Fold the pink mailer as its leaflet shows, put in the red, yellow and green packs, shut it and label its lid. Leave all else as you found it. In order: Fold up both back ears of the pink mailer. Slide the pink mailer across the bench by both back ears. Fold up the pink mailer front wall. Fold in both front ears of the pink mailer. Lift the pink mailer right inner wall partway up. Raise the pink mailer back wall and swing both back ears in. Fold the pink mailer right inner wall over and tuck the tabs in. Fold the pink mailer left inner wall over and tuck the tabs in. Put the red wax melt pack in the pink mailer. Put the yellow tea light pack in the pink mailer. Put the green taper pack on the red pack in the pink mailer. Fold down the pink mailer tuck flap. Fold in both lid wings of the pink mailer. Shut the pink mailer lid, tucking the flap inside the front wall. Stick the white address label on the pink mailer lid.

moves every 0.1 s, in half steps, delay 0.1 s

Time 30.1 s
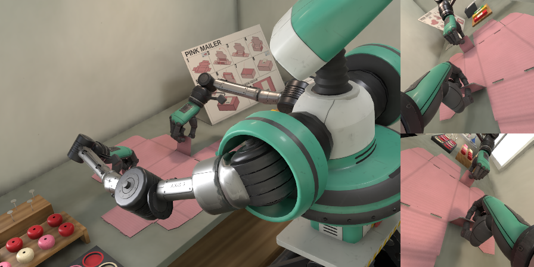C530 R469694567485598490420482442000t518533606i520551605m506545573r490540564l479539558e559649538 L429696525510598515444518419000t518466606i520450605m506455573r490460564l479461557e456644434

Rm500500497r500500497l501500498 Lt501491496l501500498
Rm500500497r500500497l500500498 Lm500500497r500500497l500500498
Rt501509495i501494498m500500497r500500497l500500498 Lm500500497r500500497l500500498
Rm500500497l500500498 Li501505497m500500497l500500498
Rm500500497r500501497l500501498 L500500500m500500497r500499498l500499498
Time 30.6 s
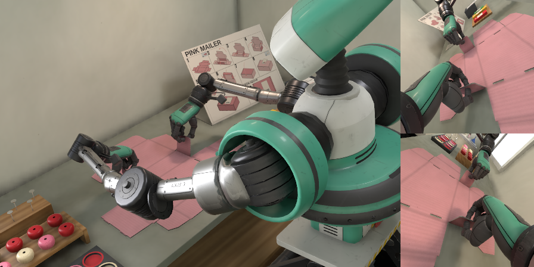C530 R469693567485598490420482442000t518535606i520550605m506545568r490540559l479540554e559649538 L429695525510598515444518419000t518466607i520451606m506454569r490460559l479460554e456644434

Ri501493497m500500497l500501498 Lm500500497r500499498l500499498
hold
Rm500500497r499501499l500501499 Lm500500497r499499499l500499499
hold
L498502500
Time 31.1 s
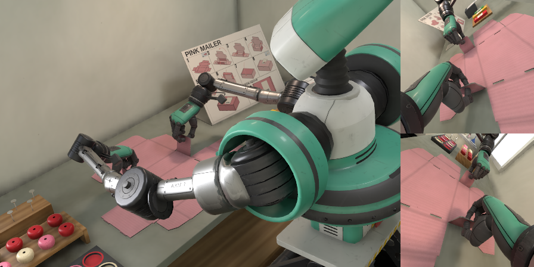C530 R469693567485598490420482442000t517535606i520550606m506545564r490541557l478541552e559649538 L429695525510598515444518419000t517465606i520450606m506454565r490459557l478459551e456644434

Rm500500499r500502499 Lm500501498r500498499
hold
hold
R511502489 L511502489
R521502479 L521504479
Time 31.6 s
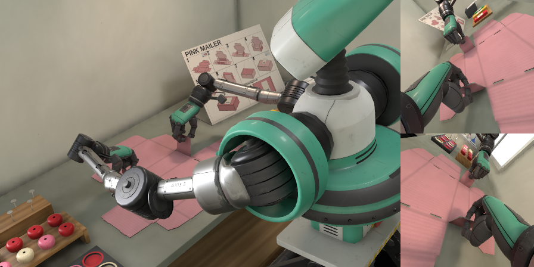C530 R469693566485598490420482442000t517535606i520550606m506545563r490543556l478541551e559649538 L429695525510598515444518419000t517465606i520450606m506455563r490457556l478459551e456644434

R520500481 L519502479
hold
Rt502508497i502492495
hold
hold
R500500500
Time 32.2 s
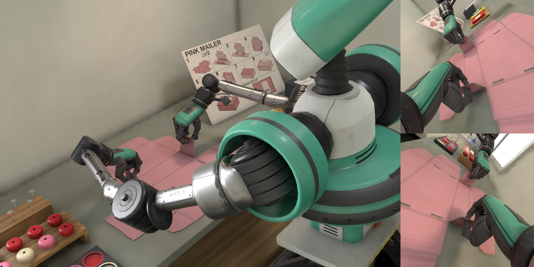C530 R472694564485598490420482442000t517535606i520550607m506545563r490543556l478541551e564654538 L432696522510598515444518419000t517465606i520450606m506455563r490457556l478459551e455648427

Li501507495
R500502502
hold
Lt501491496i500508495
hold
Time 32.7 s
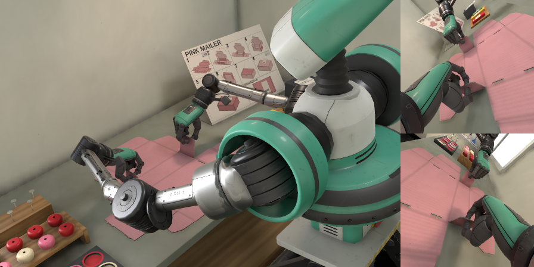C530 R472694564485598490420482442000t517535606i520550606m506545563r490543556l478541551e564654538 L432696522510598515444518419000t518464606i521450606m506455563r490457556l478459551e455647427

hold
B497500500
B486499500
B470499501
R507500493 L507500493t503491497 B455499502
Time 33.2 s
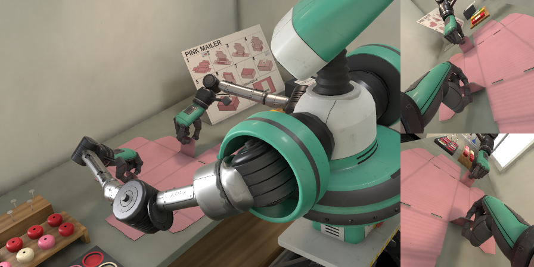C530 R473694563486598489420482442000t517535606i520550606m506545563r490543556l478541551e566653537 L433696521510598515445518419000t516464606i520450606m506455563r490457556l478459551e457647426

R511498489502500500500 B446499502
Ri502492493 B443499501
Lt504492497i502510493 B447499501
B458500501
B473500501
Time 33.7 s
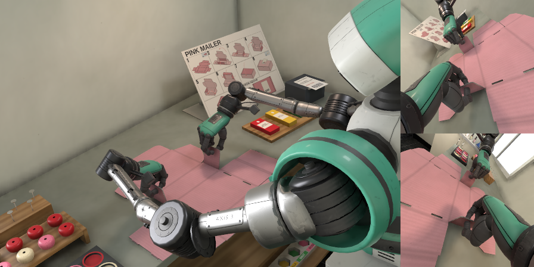C530 R494693542485598490421482441000t517536606i520550607m506545563r490543556l478541551e584654519 L455695500510598515445518419000t516464606i519449607m506455563r490457556l478459551e476648408

B489500501
hold
Rt503507498i502491493
hold
hold
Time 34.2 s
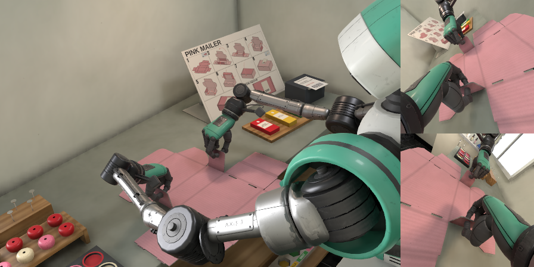C530 R496694539486598490421482441000t517535606i520550606m506545563r490543556l478541551e589654514 L457696498510598515445518418000t517464606i519450607m506455562r490457556l478459551e481647403

hold
hold
hold
L500500500
R502500498 L502500498
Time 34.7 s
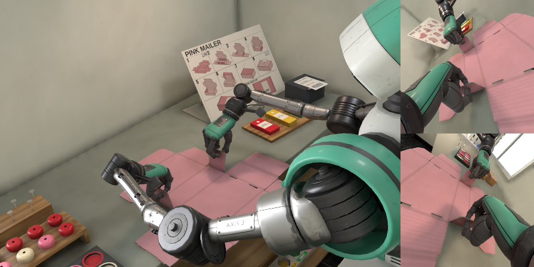C530 R497694539486598490421482441000t517535606i520550606m506545563r490543556l478541551e589654514 L457696497510598515445518418000t517464606i519450607m506455562r490457556l478459551e481647403

R507500495 L505500495
R507500495 L505500495
R506500497
L502500498500500500500
Lt503493497i502510492
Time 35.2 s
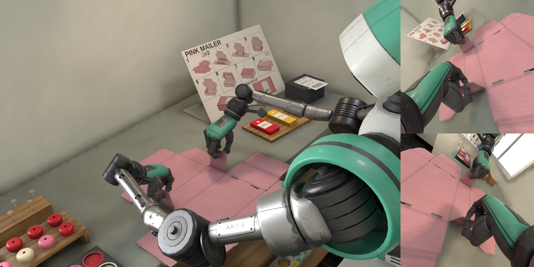C530 R498694538486598490421482441000t517535606i520550606m506545563r490543556l478541551e591655514 L458696496510598515445518418000t517464606i519450607m506455562r490457556l478459551e481648401

L500500500
Rt501503499i501495496 Lt502496499i501505496
Rt500501500i500499500 L500500500t499500500i499500500
Rt500499500i500501500 Lt500501500i500499500
Rt500498500i500502500 Lt500502500i500498500
